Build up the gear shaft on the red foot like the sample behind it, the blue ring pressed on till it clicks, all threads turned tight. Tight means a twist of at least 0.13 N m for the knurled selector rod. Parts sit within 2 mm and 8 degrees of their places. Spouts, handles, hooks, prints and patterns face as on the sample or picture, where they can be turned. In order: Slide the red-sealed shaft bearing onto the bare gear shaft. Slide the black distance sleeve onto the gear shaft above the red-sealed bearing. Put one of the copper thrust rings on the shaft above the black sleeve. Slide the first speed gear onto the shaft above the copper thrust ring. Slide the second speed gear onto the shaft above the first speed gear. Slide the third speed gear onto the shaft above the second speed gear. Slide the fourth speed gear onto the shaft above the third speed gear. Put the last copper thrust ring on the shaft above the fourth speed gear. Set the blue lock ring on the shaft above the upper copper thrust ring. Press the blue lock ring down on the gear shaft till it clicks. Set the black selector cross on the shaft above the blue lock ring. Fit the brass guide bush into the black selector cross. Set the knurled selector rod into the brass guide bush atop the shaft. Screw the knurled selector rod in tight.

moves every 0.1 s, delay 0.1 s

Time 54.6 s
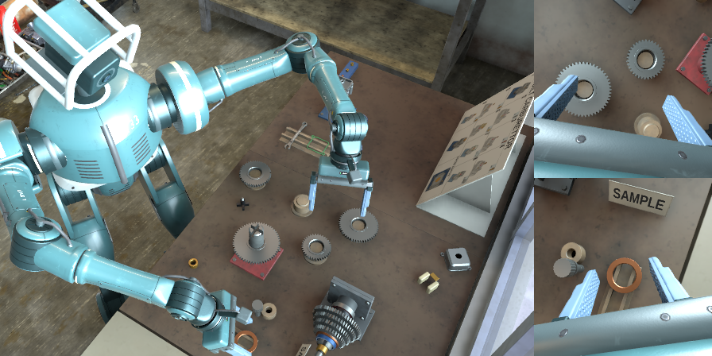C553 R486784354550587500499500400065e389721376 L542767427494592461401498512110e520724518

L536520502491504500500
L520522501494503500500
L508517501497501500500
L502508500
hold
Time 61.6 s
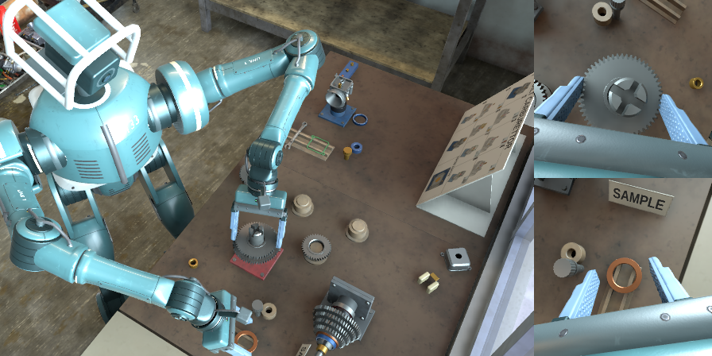C553 R486784354550587500500500400065e389721376 L491775409491586451402500518096e519714507

hold
hold
hold
hold
hold
L499495500500501500500
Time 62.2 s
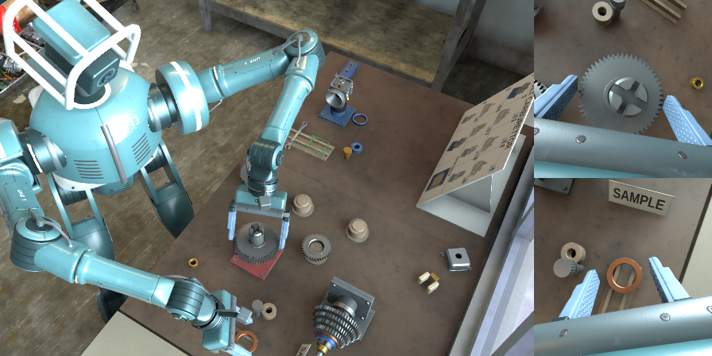C553 R486784354550587500500500400065e389721376 L492775409491586450402500518110e519714507

L499486500500502500500e500501503
L500474500500507500500
L499464501500513500500
L498465508500517500500
L497477518500519500500
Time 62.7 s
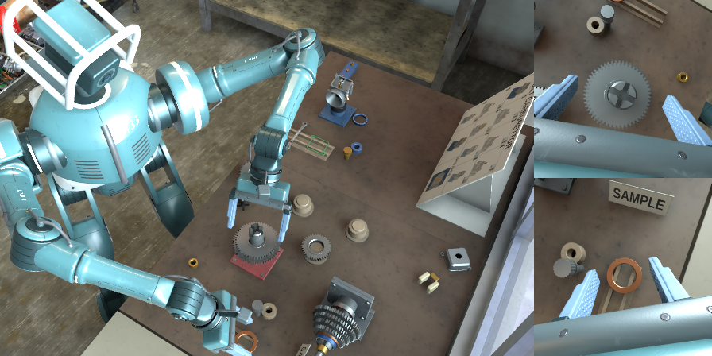C553 R486784354550587500500500400065e389721376 L491763410484586452405500532110e519714509

L498493529500519500500
L498505537500519500500
L498513542500519500500
L499516544500518500500
L499517545501518499500
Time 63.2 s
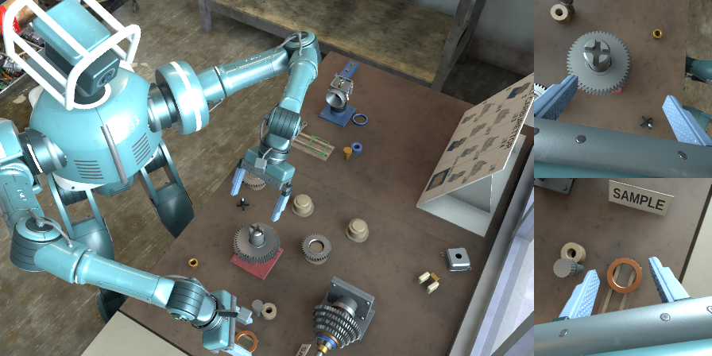C553 R486784354550587500500500400065e389721376 L490762428469586460422500562110e519725521

L499516545501518499500
L499516545501518500500
L499517545501518500500e484542524
L499517545501518500500e482538521
L499517545501518500500e479537521
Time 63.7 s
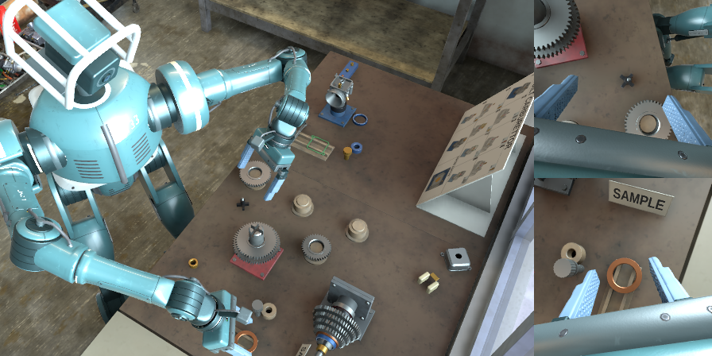C553 R486784354550587500500500400065e389721376 L489771452458586472446501584110e513749536

L500515540501516500500e480532517
L500511531501512499500
L500507519501508499500
L500503508
hold
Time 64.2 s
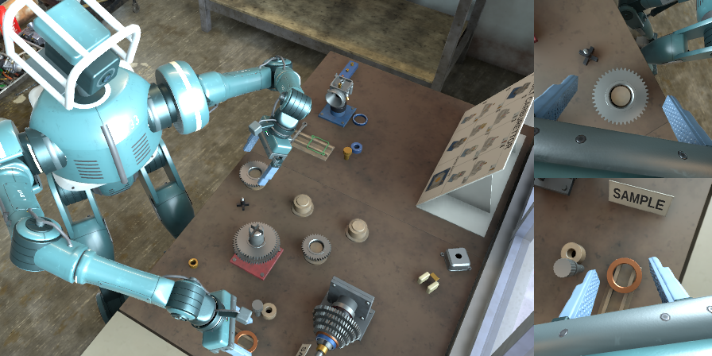C553 R486784354550587500500500400065e389721376 L488777468453586483467501594110e504764543

hold
L500506500501500500487
L500512500
L501515500
L500515500500499500500
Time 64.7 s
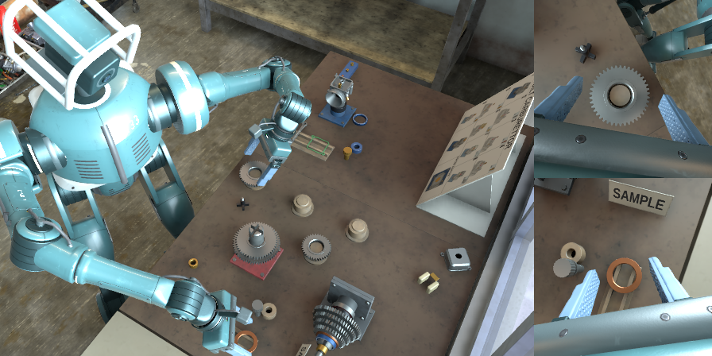C553 R486784354550587500500500400065e389721376 L488780468453587484467500594097e503765544

L500513500
L500511500
L500506500
hold
hold
